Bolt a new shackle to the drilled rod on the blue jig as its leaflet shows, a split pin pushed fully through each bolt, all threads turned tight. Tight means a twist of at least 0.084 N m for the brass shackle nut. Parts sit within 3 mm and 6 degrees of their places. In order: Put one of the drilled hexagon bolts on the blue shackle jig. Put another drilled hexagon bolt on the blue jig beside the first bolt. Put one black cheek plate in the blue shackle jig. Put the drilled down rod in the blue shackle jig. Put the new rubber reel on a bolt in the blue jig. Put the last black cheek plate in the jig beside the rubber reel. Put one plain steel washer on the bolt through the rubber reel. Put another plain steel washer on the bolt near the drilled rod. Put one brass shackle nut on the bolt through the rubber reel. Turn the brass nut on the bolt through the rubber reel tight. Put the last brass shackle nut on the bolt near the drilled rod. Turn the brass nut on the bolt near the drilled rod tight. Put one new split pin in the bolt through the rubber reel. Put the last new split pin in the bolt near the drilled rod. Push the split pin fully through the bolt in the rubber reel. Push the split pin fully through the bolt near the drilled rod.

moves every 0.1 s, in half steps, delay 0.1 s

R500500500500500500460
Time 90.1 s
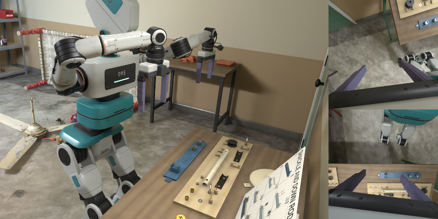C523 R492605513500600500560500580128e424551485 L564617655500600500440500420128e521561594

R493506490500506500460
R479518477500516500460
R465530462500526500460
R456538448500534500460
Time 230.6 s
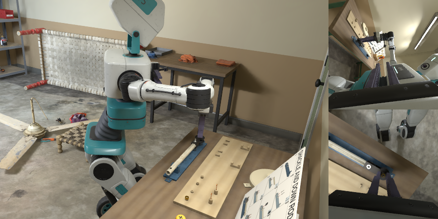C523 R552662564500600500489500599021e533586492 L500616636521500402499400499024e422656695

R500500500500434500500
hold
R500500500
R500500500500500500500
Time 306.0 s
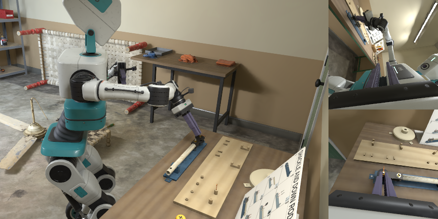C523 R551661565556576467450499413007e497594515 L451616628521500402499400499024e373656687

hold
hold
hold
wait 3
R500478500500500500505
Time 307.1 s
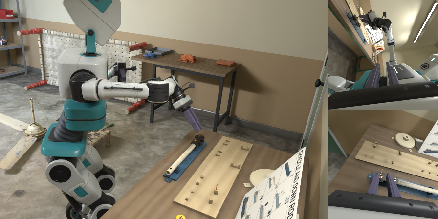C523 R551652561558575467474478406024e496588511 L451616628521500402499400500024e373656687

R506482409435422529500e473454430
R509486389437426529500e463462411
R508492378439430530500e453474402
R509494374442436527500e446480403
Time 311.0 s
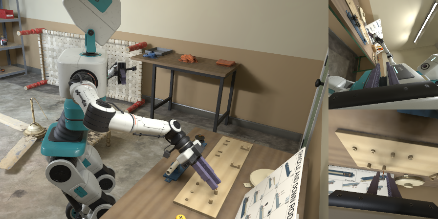C523 R557664470567564463548500588024e452594457 L451616628521500402499400499024e373656687

hold
hold
hold
hold
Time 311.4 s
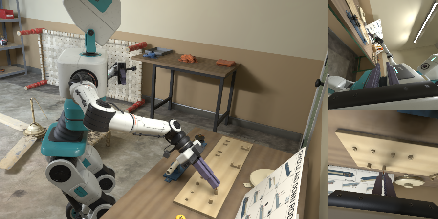C523 R557664470567564463548500588007e452594457 L451616628521500402499400499024e373656687

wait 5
R500484500
R499466502503502499500
R498462506515516493500
R495466513533532484500
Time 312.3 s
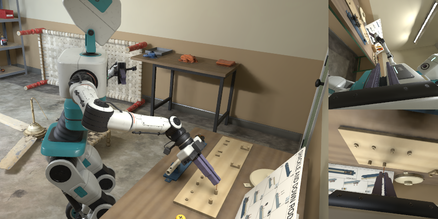C523 R556658470567565463552494585007e450594456 L450616628521500402499400499024e373656687

R492476531550546477500
R486486554562558473500
R480492578565564471500
R473496597565564471500
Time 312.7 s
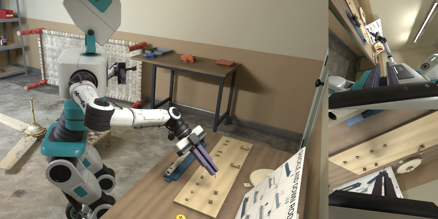C523 R553654482565567464575452546007e454593458 L451616628521500402499400499024e373656687

R472498607562562473500
R471498610560560474500e561492538
R470500612557558475500e568492549
R469502614555556476500e570498556
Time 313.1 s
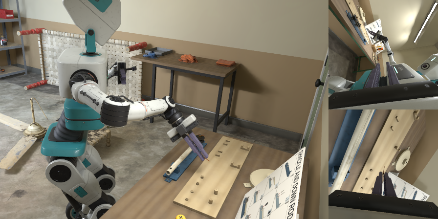C523 R547654506564569466569429484007e467592466 L451616628521500402499400499024e373655687

R469504614554556478500
R468504612554558478500
R468506612555562476500
R470508612555564475500
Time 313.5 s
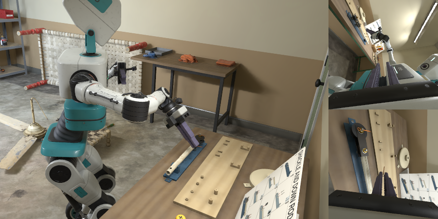C523 R540655531561572467537437431007e482595481 L450616628521500402499400499024e373656688

R473510605559566476500e552526588
R474512595562570475500e542502580
R478512577560572472500e533484570
R484514558557568475500e522490554
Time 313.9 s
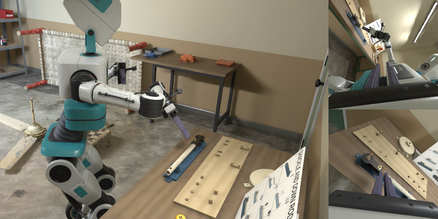C523 R535657552559574468482473405007e493597499 L451616628521500402499400499024e373655687

R491518533546554482500e509510524
R496522511530536487500e503512510
R499514502515518493500e501504504
Re500496500
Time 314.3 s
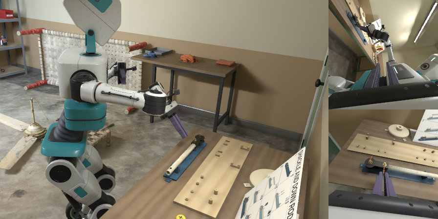C523 R534661556558575469453500411007e494598503 L451616628521500402499400499024e373656687

hold
hold
hold
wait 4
R504500499
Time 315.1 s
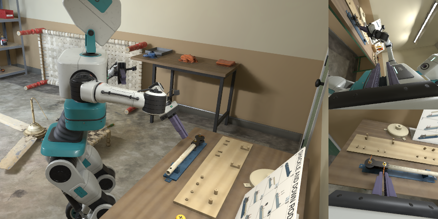C523 R534661556558576469453500411007e494597503 L451616628521500402499400499024e373656688

R508500496
R508500496
R508498496500498500500
R507498498
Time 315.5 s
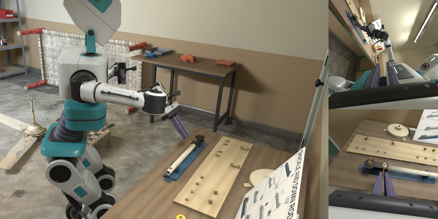C523 R535661555558576470454500411007e494597502 L451616628521500402499400499024e373656687

R505500498
R505502498
hold
R503500499
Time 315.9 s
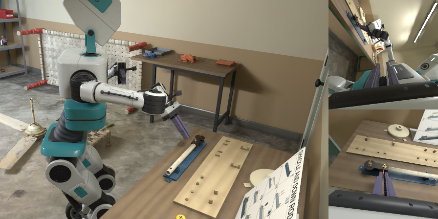C523 R536661555558576470454500411007e494597501 L450616628521500402499400499024e373656688

hold
hold
hold
hold
hold
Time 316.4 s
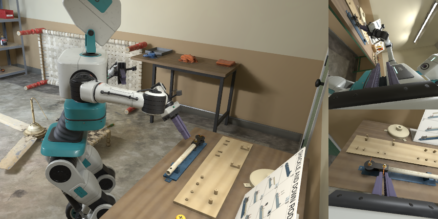C523 R536661555558576470454500411007e493597501 L451616628521500402499400500024e373656687

hold
R503500497
R508500496
R513500494
R515502493
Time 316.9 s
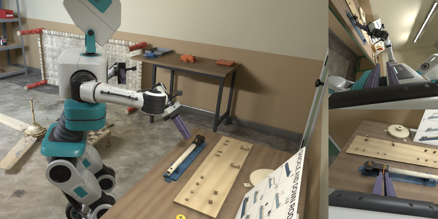C523 R538661554558576470454500411007e493597501 L450616628521500402499400499024e373656687

R516502491
R516502491
R513500492
R513500494
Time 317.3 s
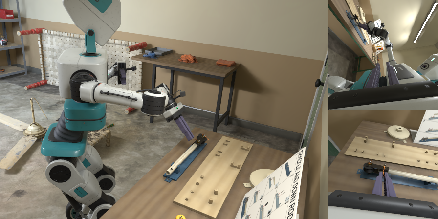C523 R541661552558576470454500411007e493597499 L451616628521500402499400499024e373656687

R510500495
R508500496
R505500498
R504500499
